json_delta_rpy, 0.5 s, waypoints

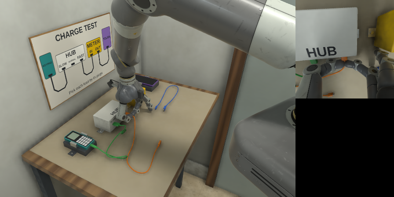R 620 166 22, 3 -6 -100, 41 -91 6, 0, tips 0 -12 157, 30 95 176, 0 8 159, -30 95 176. Base. Camera -57 481 591, 73 -42 -54, -50 -86 0

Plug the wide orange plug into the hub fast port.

{"arm": {"position": {"x": -1.2, "y": 0.4, "z": 0.3}, "thumb": {"thumb_x": 0.0, "thumb_y": 10.1, "thumb_z": -7.0}, "index": {"index_x": 0.0, "index_y": 8.0, "index_z": -4.0}, "middle": {"middle_x": 0.0, "middle_y": -18.1, "middle_z": -12.0}, "ring": {"ring_x": 0.0, "ring_y": 7.0, "ring_z": -4.0}}}
